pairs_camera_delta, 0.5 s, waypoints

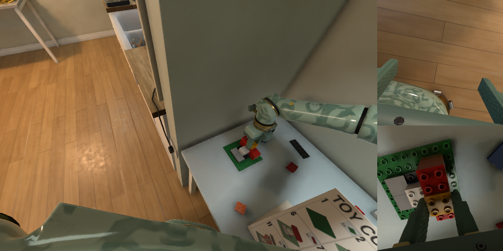R 275 79 629, 5 67 74, 91 -34 24, 31. L -331 619 600, -33 67 67, -40 -74 54, 110. Base. Camera 1363, 0 -59 -81

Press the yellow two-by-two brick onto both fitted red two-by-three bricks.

R: position x=+0 y=+8 z=+9 grip=-8 | L: position x=+0 y=-1 z=-1 | base forward=+0 left=+0 turn_left=+0.0
